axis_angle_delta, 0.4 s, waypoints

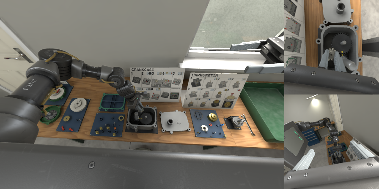R 411 -291 549, 10 97 -24, 99 -13 -8, 110. L 434 28 119, -9 -40 -91, -98 22 0, 18. Base. Head 3 56. Camera 121 3 750, 56 3 -83, 5 -100 0

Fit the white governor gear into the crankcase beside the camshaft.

right position: -0.1 0.0 0.0
left position: 0.0 0.0 -0.9; rotation: -0.98 -0.01 0.18 0.1; gripper: 1.3
base: 0.0 0.0 0.0
head: -0.1 -0.1
